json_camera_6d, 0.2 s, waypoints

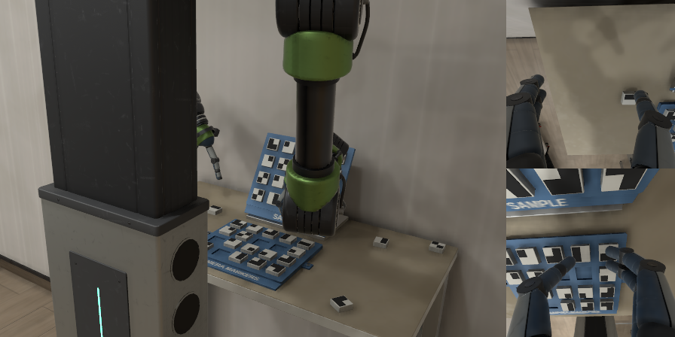R 119 145 1347, -4 94 33, 86 19 -47, 44, tips 0 -31 146, 12 30 146, -12 30 147. L -167 5 1639, -3 95 31, 78 22 -59, 126, tips 0 75 145, 12 -74 147, -12 -74 147. Base. Camera 632, 3 -95 -32
{"right": {"position": [0.119, 0.145, 1.347], "rotation": [0.504, -0.267, 0.821, 0.863, 0.195, -0.466], "gripper": 0.044, "thumb": [0.000, -0.031, 0.146], "index": [0.012, 0.030, 0.146], "middle": [-0.012, 0.030, 0.147]}, "left": {"position": [-0.167, 0.005, 1.639], "rotation": [0.627, -0.226, 0.746, 0.779, 0.217, -0.588], "gripper": 0.126, "thumb": [0.000, 0.075, 0.145], "index": [0.012, -0.074, 0.147], "middle": [-0.012, -0.074, 0.147]}, "base": [0.000, 0.000, 0.000]}

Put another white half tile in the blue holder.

{"right": {"position": [0.299, 0.152, 1.339], "rotation": [0.528, -0.256, 0.809, 0.849, 0.191, -0.493], "gripper": 0.044, "thumb": [0.000, -0.031, 0.145], "index": [0.012, 0.030, 0.146], "middle": [-0.012, 0.030, 0.147]}, "left": {"position": [-0.167, 0.005, 1.638], "rotation": [0.627, -0.226, 0.746, 0.779, 0.218, -0.588], "gripper": 0.126, "thumb": [0.000, 0.075, 0.145], "index": [0.012, -0.074, 0.147], "middle": [-0.012, -0.074, 0.147]}, "base": [0.001, 0.000, 0.001]}
